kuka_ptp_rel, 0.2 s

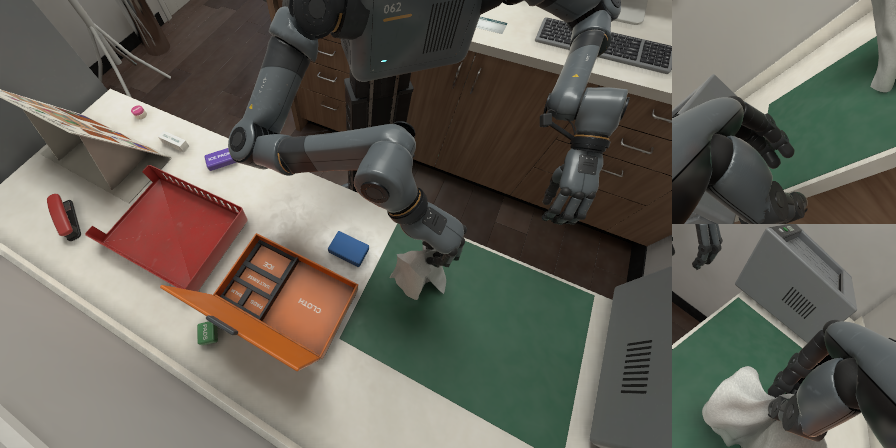R joints 32 44 -27 121 57 -76 6, 551 -89 221, 5 6 -100, 64 76 8, 0, tips 17 38 122, 24 53 125, 6 55 125, -13 47 121. L joints -8 65 -16 135 39 -44 24, 493 224 140, 20 -12 -97, -87 44 -23, 36, tips 17 -21 123, 26 -73 125, 6 -73 125, -15 -73 121. Torso joints 797. Base. Camera 747 -298 800, -45 5 -89, 22 97 -5

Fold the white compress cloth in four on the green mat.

R: PTP_REL {A1 2.93, A2 0.80, A3 2.49, A4 0.05, A5 3.42, A6 -3.06, A7 0.64}
L: PTP_REL {A1 0.28, A2 5.58, A3 0.44, A4 -0.13, A5 8.02, A6 5.43, A7 -6.17}
L: GRIP(36.0)
SET_torso({t1 -1.2})
